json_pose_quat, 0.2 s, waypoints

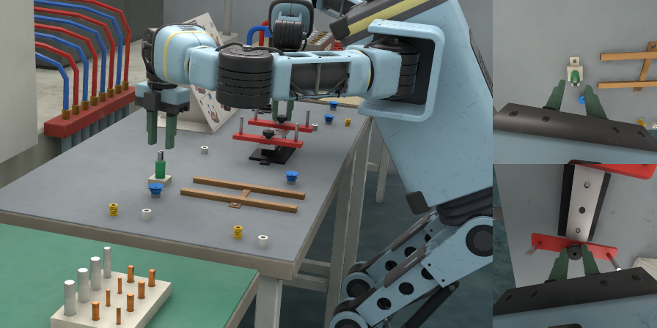R 352 -89 84, 0 0 -100, 92 40 0, 25. L 533 290 97, 0 0 -100, -96 27 0, 36. Base. Camera -25 1723 581, 23 -92 -32, -96 -27 6
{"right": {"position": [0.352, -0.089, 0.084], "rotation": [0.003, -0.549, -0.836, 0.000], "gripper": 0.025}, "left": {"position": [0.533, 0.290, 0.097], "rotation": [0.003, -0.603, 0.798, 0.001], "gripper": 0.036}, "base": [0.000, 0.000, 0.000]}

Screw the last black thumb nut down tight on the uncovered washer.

{"right": {"position": [0.352, -0.090, 0.084], "rotation": [0.003, -0.535, -0.845, 0.000], "gripper": 0.036}}
